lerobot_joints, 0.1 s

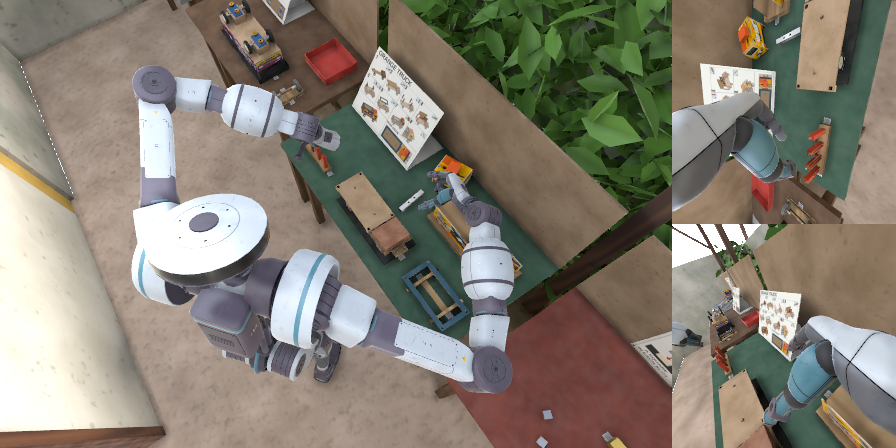R joints -3 67 12 110 107 -45 16, 566 -399 239, 0 77 -64, 100 0 1, 79, tips 21 -10 153, 22 125 154, 8 54 93. L joints 121 28 -119 113 64 -58 8, 659 31 246, 40 52 -76, -31 85 42, 26, tips 21 -25 153, 23 -88 155, 8 -54 93. Torso joints 542. Base. Camera -184 -426 1574, 37 20 -91, 30 -95 -9
{"right_j1.pos": -2.5, "right_j2.pos": 67.4, "right_j3.pos": 11.8, "right_j4.pos": 110.1, "right_j5.pos": 107.0, "right_j6.pos": -44.9, "right_j7.pos": 15.9, "right_grip.pos": 67, "right_thumb_x.pos": 21.1, "right_thumb_y.pos": -10.0, "right_thumb_z.pos": 152.8, "right_index_x.pos": 21.7, "right_index_y.pos": 125.3, "right_index_z.pos": 154.2, "right_middle_x.pos": 8.5, "right_middle_y.pos": 54.2, "right_middle_z.pos": 92.7, "left_j1.pos": 121.0, "left_j2.pos": 27.9, "left_j3.pos": -119.0, "left_j4.pos": 113.3, "left_j5.pos": 63.6, "left_j6.pos": -58.0, "left_j7.pos": 8.4, "left_grip.pos": 21, "left_thumb_x.pos": 21.4, "left_thumb_y.pos": -25.0, "left_thumb_z.pos": 153.5, "left_index_x.pos": 22.6, "left_index_y.pos": -87.6, "left_index_z.pos": 154.5, "left_middle_x.pos": 8.0, "left_middle_y.pos": -54.3, "left_middle_z.pos": 92.8, "t1.pos": 541.9, "forward.pos": 0.0, "left.pos": 0.0, "turn_left.pos": 0.0}

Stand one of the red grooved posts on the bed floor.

{"right_j1.pos": -2.4, "right_j2.pos": 67.5, "right_j3.pos": 11.6, "right_j4.pos": 110.1, "right_j5.pos": 106.9, "right_j6.pos": -44.8, "right_j7.pos": 16.0, "right_grip.pos": 67, "right_thumb_x.pos": 21.1, "right_thumb_y.pos": -10.0, "right_thumb_z.pos": 152.8, "right_index_x.pos": 21.6, "right_index_y.pos": 125.6, "right_index_z.pos": 154.1, "right_middle_x.pos": 8.5, "right_middle_y.pos": 54.2, "right_middle_z.pos": 92.8, "left_j1.pos": 117.3, "left_j2.pos": 28.9, "left_j3.pos": -120.2, "left_j4.pos": 113.6, "left_j5.pos": 47.1, "left_j6.pos": -62.8, "left_j7.pos": 24.1, "left_grip.pos": 15, "left_thumb_x.pos": 21.4, "left_thumb_y.pos": -28.0, "left_thumb_z.pos": 153.5, "left_index_x.pos": 21.6, "left_index_y.pos": -87.6, "left_index_z.pos": 154.5, "left_middle_x.pos": 9.0, "left_middle_y.pos": -54.3, "left_middle_z.pos": 92.8, "t1.pos": 542.0, "forward.pos": 0.1, "left.pos": 0.0, "turn_left.pos": 0.0}
